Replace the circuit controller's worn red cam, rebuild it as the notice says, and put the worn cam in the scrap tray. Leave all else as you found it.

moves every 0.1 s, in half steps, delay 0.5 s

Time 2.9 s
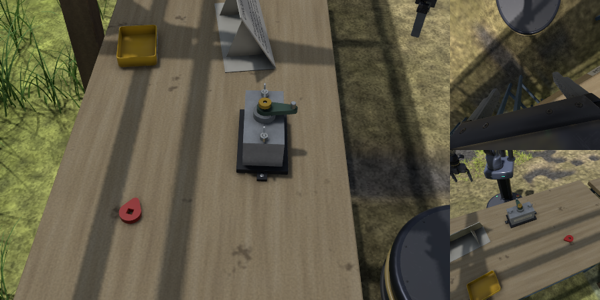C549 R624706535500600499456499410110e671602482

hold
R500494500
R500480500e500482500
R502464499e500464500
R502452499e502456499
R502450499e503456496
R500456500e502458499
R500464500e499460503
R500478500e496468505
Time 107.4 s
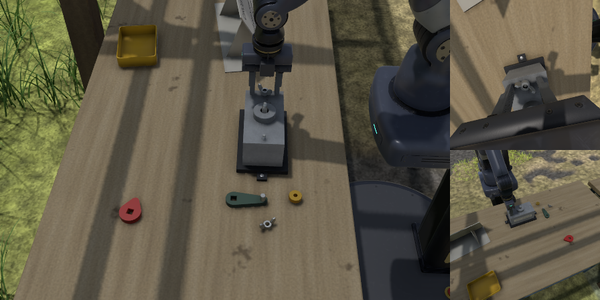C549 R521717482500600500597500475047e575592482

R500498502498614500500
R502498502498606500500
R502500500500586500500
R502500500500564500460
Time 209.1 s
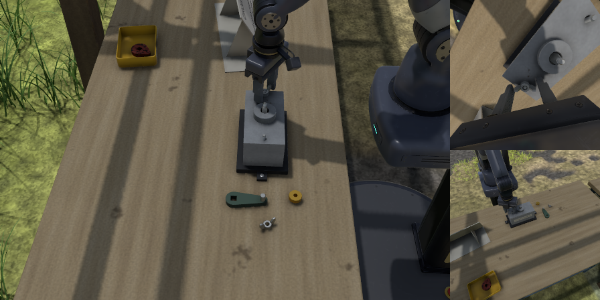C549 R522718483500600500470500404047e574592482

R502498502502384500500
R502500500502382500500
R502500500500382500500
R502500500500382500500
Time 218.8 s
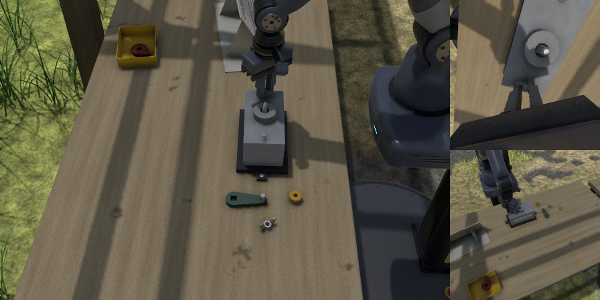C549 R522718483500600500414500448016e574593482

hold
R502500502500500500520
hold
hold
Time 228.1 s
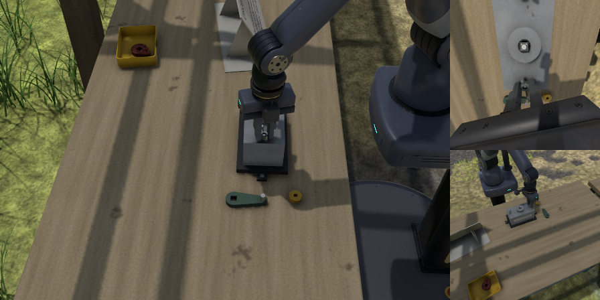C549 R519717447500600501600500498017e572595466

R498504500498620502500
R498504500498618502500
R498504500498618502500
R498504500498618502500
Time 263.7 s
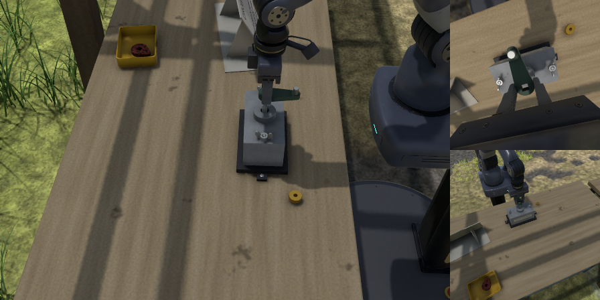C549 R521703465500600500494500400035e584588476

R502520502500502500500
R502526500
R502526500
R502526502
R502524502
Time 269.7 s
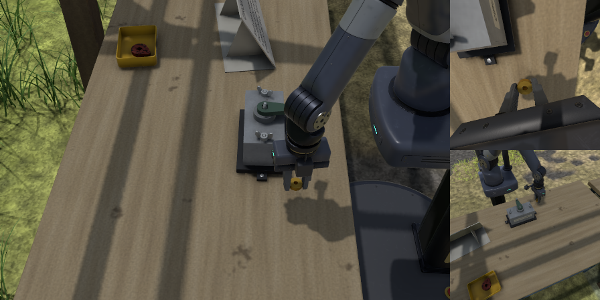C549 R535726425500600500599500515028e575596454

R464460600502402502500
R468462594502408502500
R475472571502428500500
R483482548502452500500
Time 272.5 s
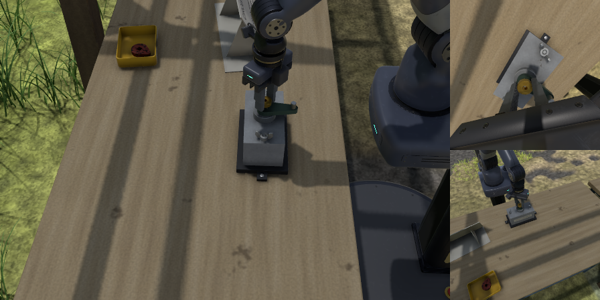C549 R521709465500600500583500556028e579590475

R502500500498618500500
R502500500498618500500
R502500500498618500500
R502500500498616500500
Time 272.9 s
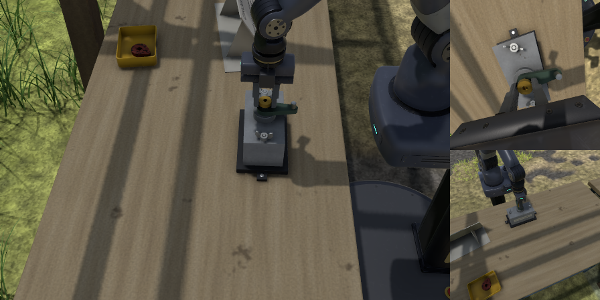C549 R520709465500600500591500459028e579590475

R502500500498616500500
R502500500498620500500
R502500500498616502500
R502500500498616502500
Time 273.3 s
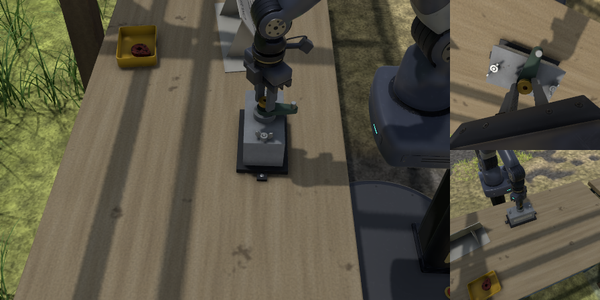C549 R520709465500600500535500406028e579590475

R502500500498616502500
R502500500498620502500
R502500500498620502500
R502500500498618502500
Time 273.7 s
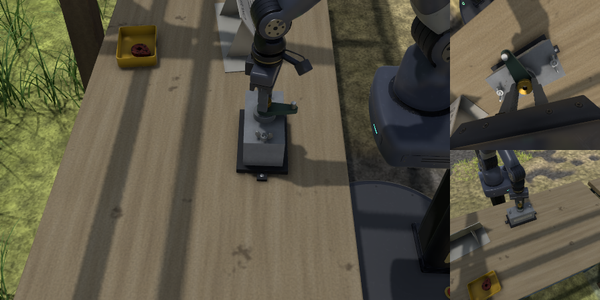C549 R520709465500600501440501420028e579590475

R502500500498618502500
R502500500498616502500
R502500500498618502500
R502500500498596502500
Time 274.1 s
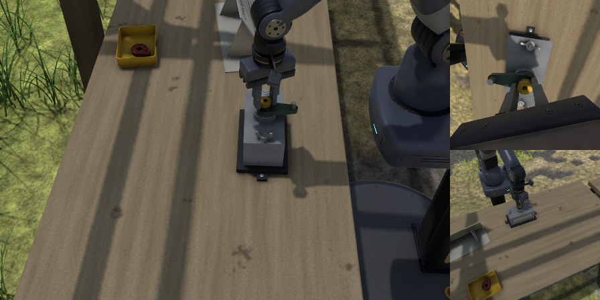C549 R520709465501600501400501496028e579590475

R502500500500572502500
R502498500500540500500
R502494500500514500500
hold
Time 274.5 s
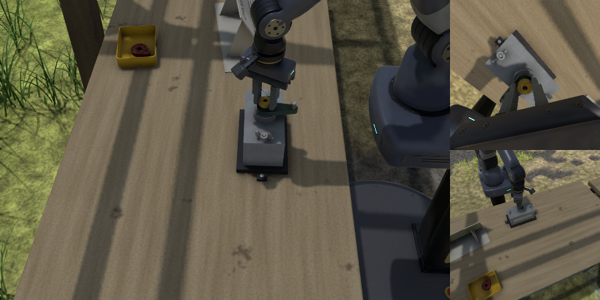C549 R521709465500600500427500568028e579590475

hold
R502498502
hold
hold
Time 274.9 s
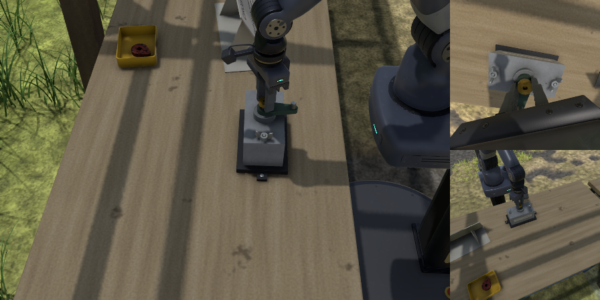C549 R521709465500600500463500593028e579590475

hold
R502496500500470500516
R502494500500438500500
R500494500500410500500
R500498500500390500500
R502500502502384500500
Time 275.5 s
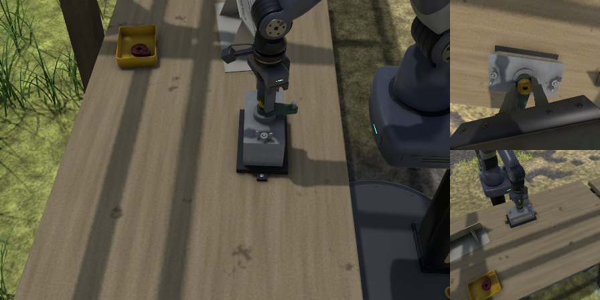C549 R521709465500600500461500592028e579590475

R502500502502384500500
R500500502500382500500
R500500502500384500500
R502500500500384500500
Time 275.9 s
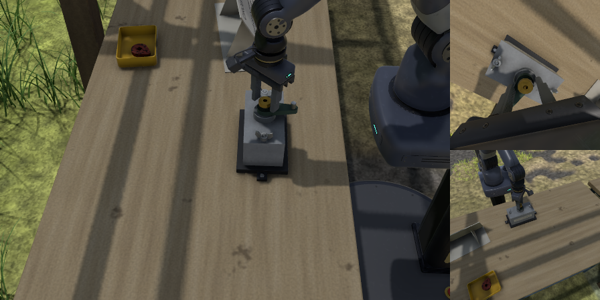C549 R520709464500600500415500553044e579590475

R502500500502380500500
R500500502502382500500
R500500502500382500500
R502500502500382500500
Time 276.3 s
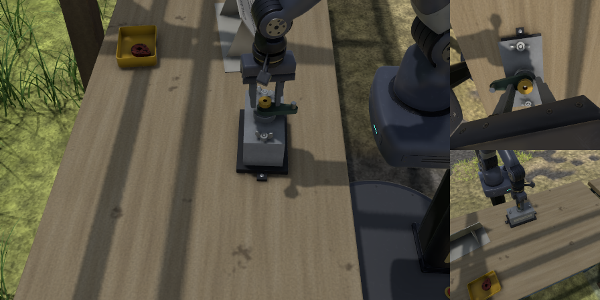C549 R520709465500600500405500469044e579590475

R502498502502382500500
R500498500502380500500
R500500500502380500500
R502500502500382500500
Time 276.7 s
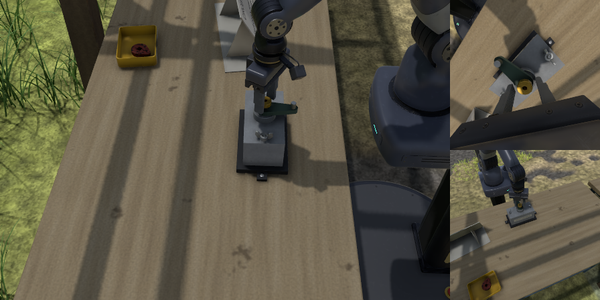C549 R520709465500600500476499403044e579590475

R502500502500384500500
R500500502502382500500
R502500500502384500500
R502498500502382500500
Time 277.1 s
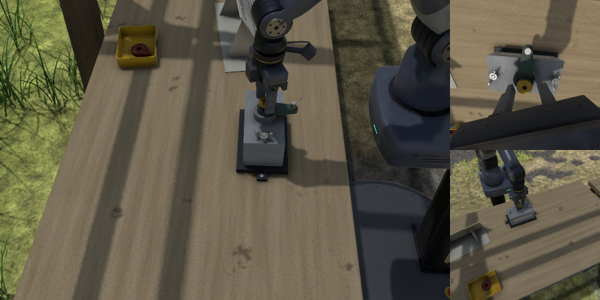C549 R520709464500600500552500415044e579590475

R502498502500384500500
R500500502500380500500
R500500502502380500500
R500500502502380500500
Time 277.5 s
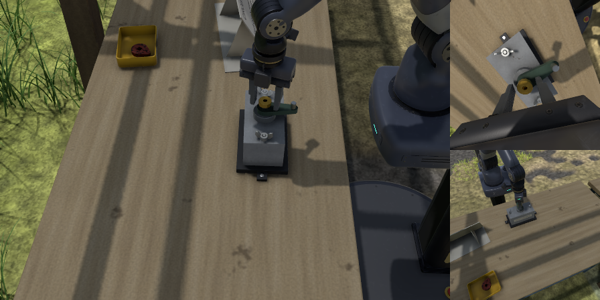C549 R521709464500600500600500497044e579590475

R502500502500384500500
R502500502500404500500
R502498500500424500460
R500498500500460500460
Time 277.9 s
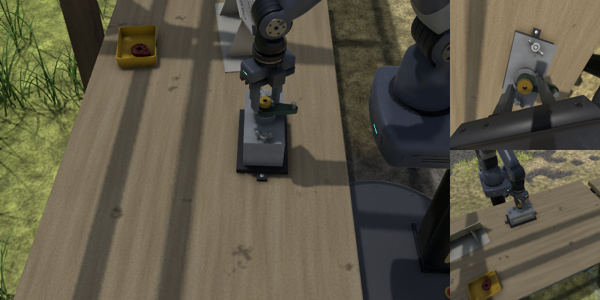C549 R520709465500600500564500577044e579590475

R500498502500488500461
hold
hold
hold
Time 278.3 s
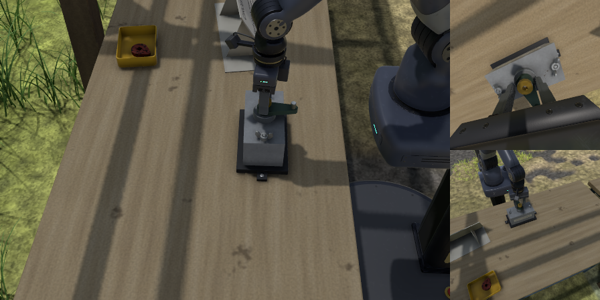C549 R521709465500600500508500600039e579590475

R502500500500504500500
R502500500500528500500
R502500500498558500500
R502500500498590500500
R502500500498608500500
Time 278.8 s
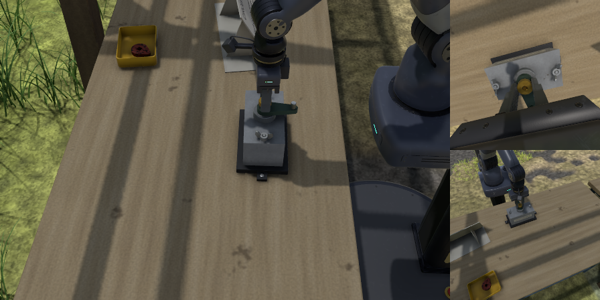C549 R521709465500600500502500600028e579590475

R502500500498616500500
R502500500498618500500
R502500500498618502500
R502500500498620502500
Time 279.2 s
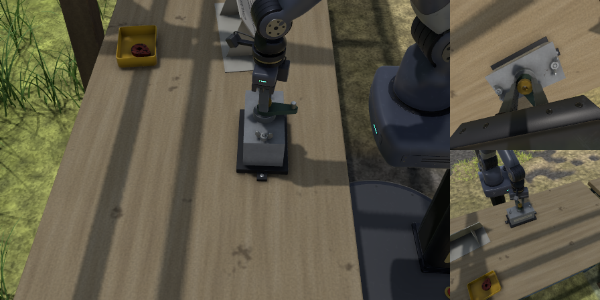C549 R521709465500600500542500591028e579590475

R502500500498620502500
R502500500498620502500
R502500500498616502500
R502500500498618502500
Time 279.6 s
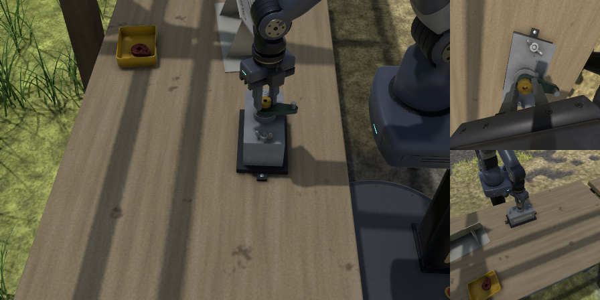C549 R521709465500600500597500526028e579590475

R502500500498620500500
R502500500498618500500
R502500500498618502500
R502500500498618502500
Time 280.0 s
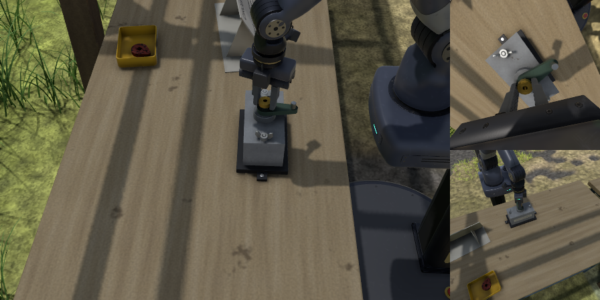C549 R520709465500600500573500432028e579590475

R502500500498620500500
R502500500498616500500
R502500500498616500500
R502500500498616502500
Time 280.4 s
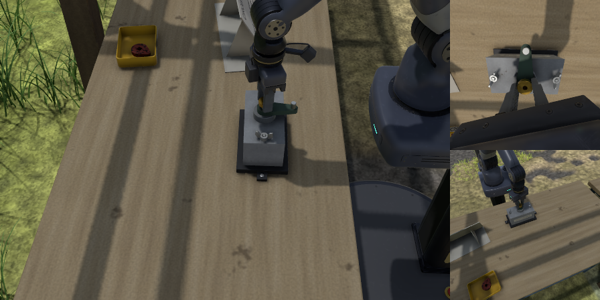C549 R520710465500600500504500400028e579590475

R502500500498618502500
R502500500496620502500
R502500500498618502500
R502500500498620502500
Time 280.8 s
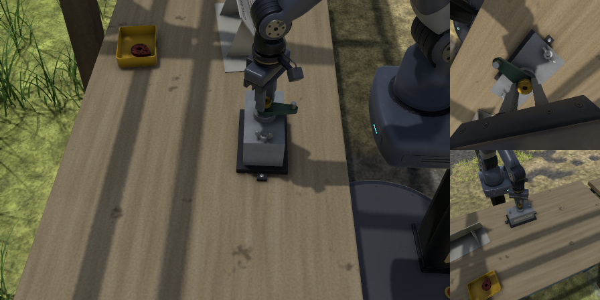C549 R520710465501600501425501434028e579590475

R502500500498618502500
R502500500498614502500
R502500500498598502500
R502500500500574502500
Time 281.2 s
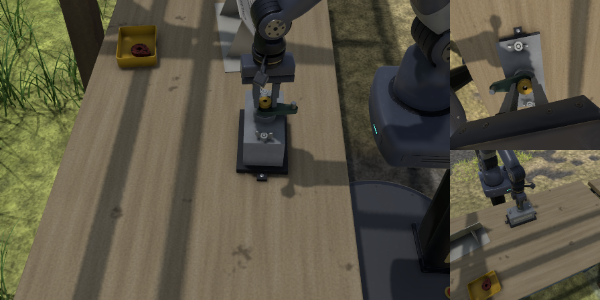C549 R521710465501600500402500518028e579590475

R502500500500542500500
hold
hold
R502500500500472500516
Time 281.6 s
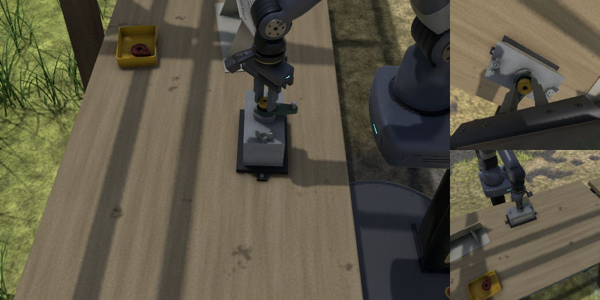C549 R521710465500600500452500588028e579590475

R502500500500438500500
R500500500500410500500
R500498500500390500500
R500498502500384500500
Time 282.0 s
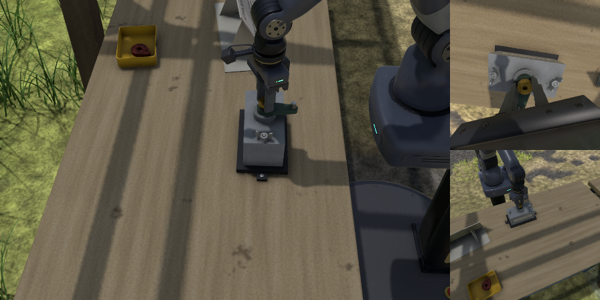C549 R521710465500600500463500593028e579590475

R502500502500382500500
R502500502500382500500
R500498502502382500500
R500498502502382500500
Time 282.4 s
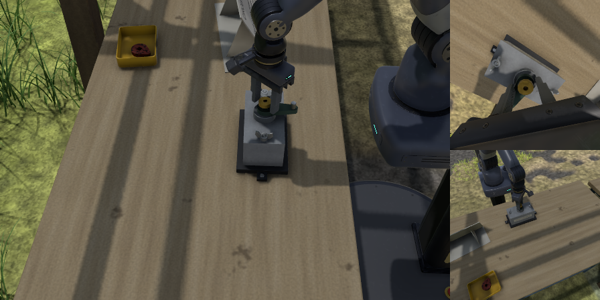C549 R521710464500600500416500554044e579590475

R502500500500382500500
R502500500500384500500
R500498502500382500500
R500498502500384500500
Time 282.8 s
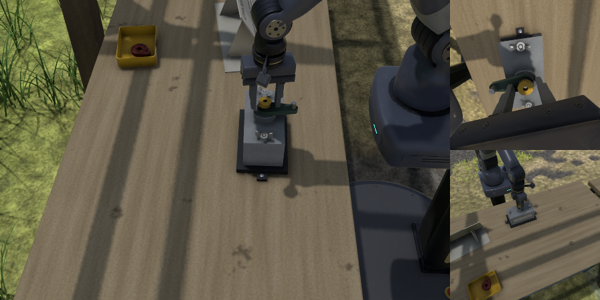C549 R520710465500600500410500457044e579590475

R502500502502384500500
R502500502502380500500
R500500500500380500500
R500498502500384500500
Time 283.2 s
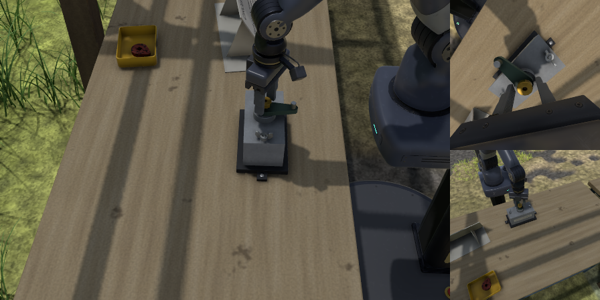C549 R520710465500600500476500403044e579590475

R502498502502384500500
R502498502502382500500
R502500500500382500500
R500500500500382500500
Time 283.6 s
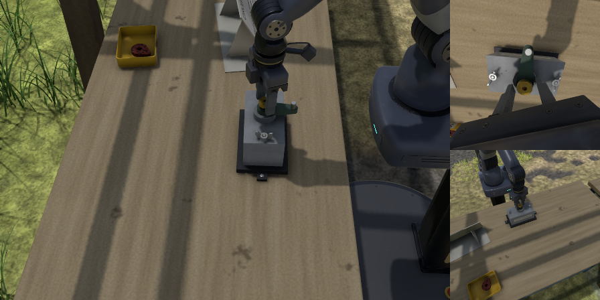C549 R520710464500600500552500415044e579590475

R500500502502382500500
R500498502502382500500
R502498502500384500500
R502500502500382500500
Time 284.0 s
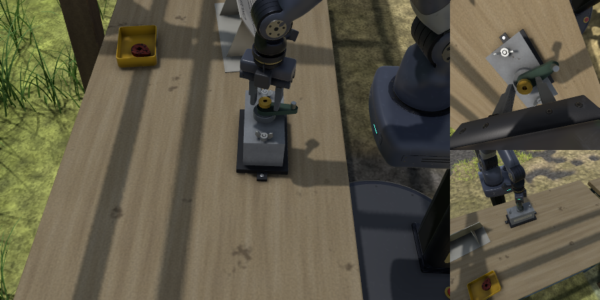C549 R521710464500600500599500487044e579590475

R502500502500384500500
R502498500500404500500
R500498500500426500460
R500500502500458500460
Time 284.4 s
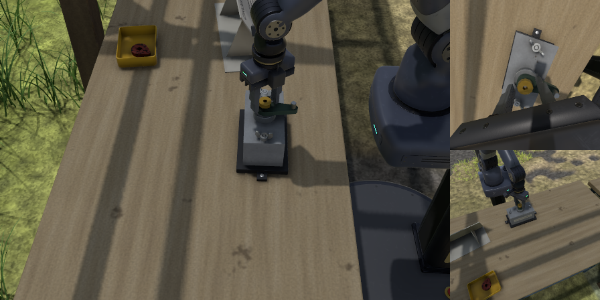C549 R520710465500600500573500568044e579590475

R502500502500486500460
hold
hold
hold
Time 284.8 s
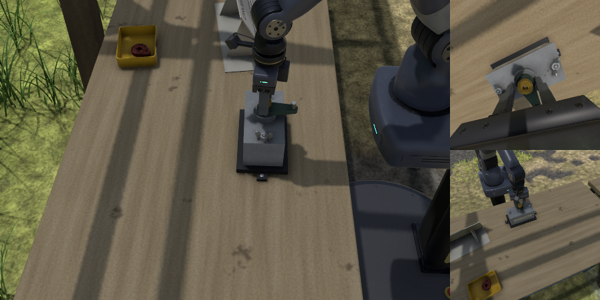C549 R520710464500600500505500600036e579590475

R502498500500506500500
R502498500500530500500
R502500500500558500500
R502500500500586500500
R502500500500610500500
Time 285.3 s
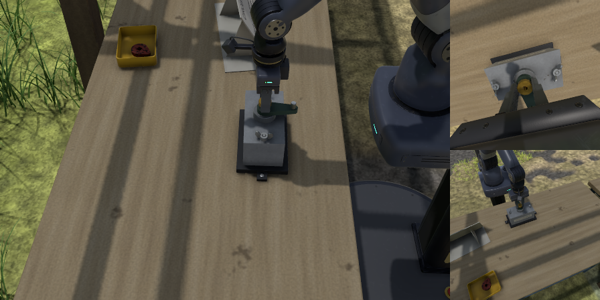C549 R520710465500600500502500600028e579590475

R502500500498618500500
R502500500498618502500
R502500500500620500500
R502500500498620500500
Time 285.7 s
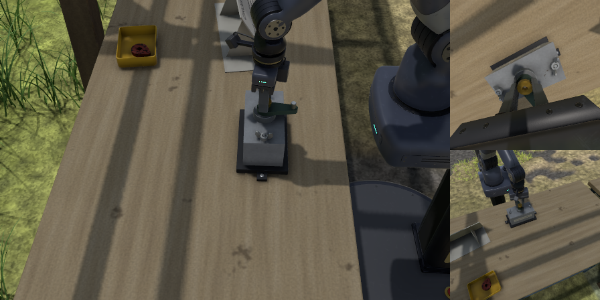C549 R520710465500600500551500586028e578590475

R502500500498620500500
R502500500498620500500
R502500500498618502500
R502500500498616502500
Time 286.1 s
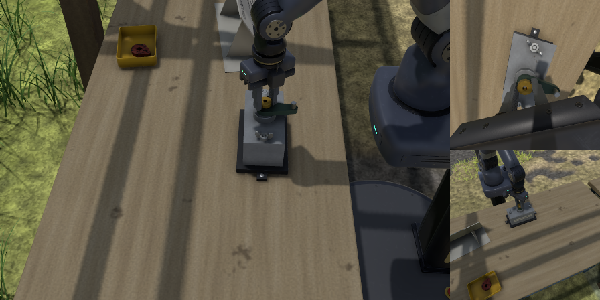C549 R520710465500600500597500526028e578590475

R502500500498618500500
R502500500498618500500
R502500500498618500500
R502500500498618500500
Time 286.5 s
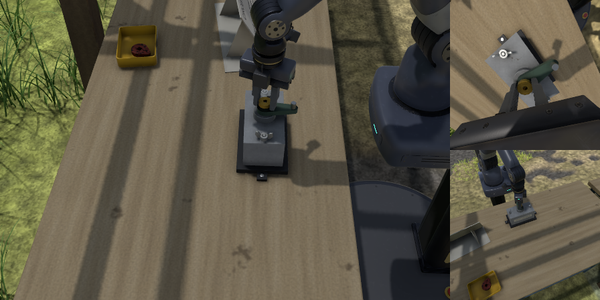C549 R520710465500600500580500440028e579590475

R502500500498616500500
R502500500498618500500
R502500500498618500500
R502500500498620502500
